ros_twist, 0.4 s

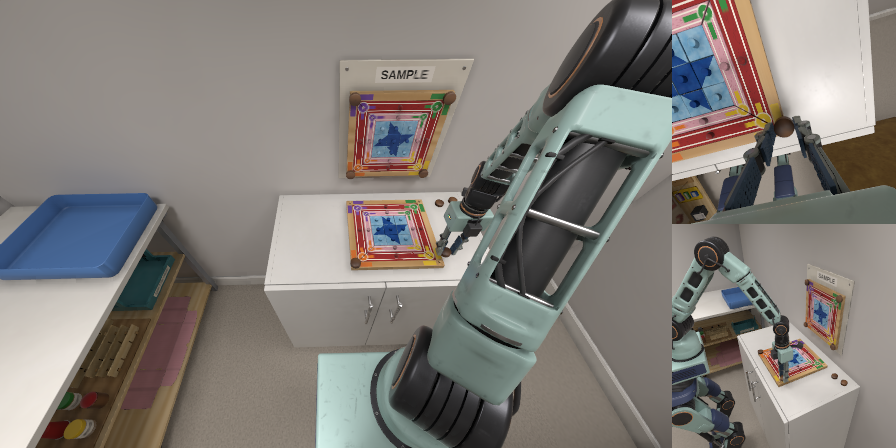R 414 -223 871, 0 0 -100, 0 -100 0, 33. Base. Camera -4 134 1509, 64 -1 -77, -2 -100 0

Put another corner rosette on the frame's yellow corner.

twist: {linear: {x: -0.034, y: 0.025, z: -0.021}, angular: {x: 0.00, y: 0.00, z: 0.00}}
gripper: {position: 0.001}
cmd_vel: {linear: {x: 0.000, y: 0.000}, angular: {z: 0.000}}
